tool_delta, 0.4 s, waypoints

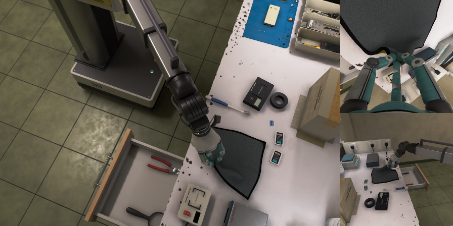R 147 926 204, 33 83 -44, 39 -55 -74, 2, tips 0 -9 147, 8 4 148, -8 5 148. Camera 1242, 0 93 38, 100 0 0

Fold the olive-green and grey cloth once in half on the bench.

R470505514517468478537t500529480i465482468m536478467
